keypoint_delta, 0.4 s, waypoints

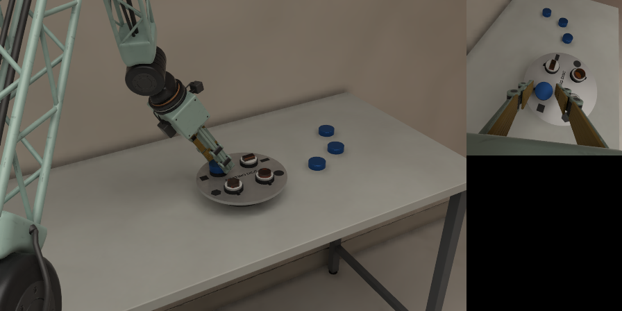R -71 685 1140, 40 86 31, 61 0 -79, 63. Base. Camera 787, -2 51 86, 100 4 0

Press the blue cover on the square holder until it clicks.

R499488500502500500502500500 B500500500
